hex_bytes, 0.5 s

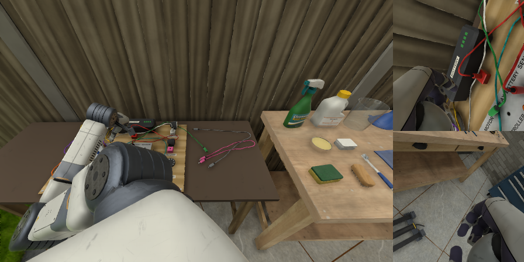R 538 355 -304, 0 100 0, 85 0 52, 6, tips 18 32 106, 18 62 108, 7 44 74, -10 40 66, -22 39 59. L -368 498 515, -47 88 6, -26 -7 -96, 57, tips 15 3 124, 15 -96 126, 6 -43 75, -10 -40 66, -21 -39 59. Base. Head 58 43. Camera 1447, 0 69 73, 100 0 0

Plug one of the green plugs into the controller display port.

800800800800800800EE08008008008008008008008008008008008008008008007C37D487C83A69E7A8BA381270D71A81591271C800800800800800800800800800800800800800800
